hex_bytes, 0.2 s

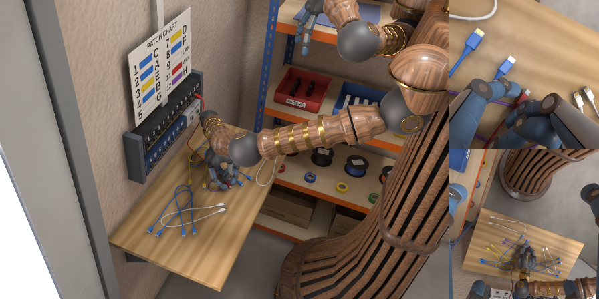R 384 662 1340, 13 97 -21, -71 -5 -70, 195, tips 0 -110 179, 109 0 179, 0 109 179, -109 0 179. L 81 1233 1184, 31 88 -36, 56 -48 -68, 0, tips 0 -20 149, 20 0 179, 0 24 108, -19 0 178. Base. Camera 1254, 3 66 75, 100 -5 0

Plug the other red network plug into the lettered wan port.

8008008008008008000008008008008008008008008008008008008007FE7D77F5800800800FFF8008037D8800800800800800800800800800800800800
